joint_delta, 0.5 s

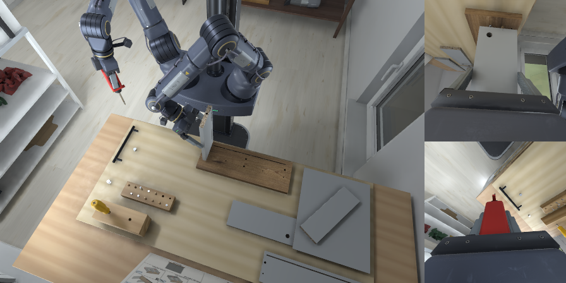R joints -29 -11 -23 114 -31 75 51, 326 -303 292, 9 -9 -99, 61 79 -1, 42. L joints -42 52 0 97 -44 92 -22, 377 81 169, 0 77 -64, -100 0 0, 100. Torso joints 559. Base. Camera 856 280 988, -48 -17 -86, -30 95 -2

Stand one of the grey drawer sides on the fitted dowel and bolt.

R500500501497501503500490 L505515498503498483510490 B500500500
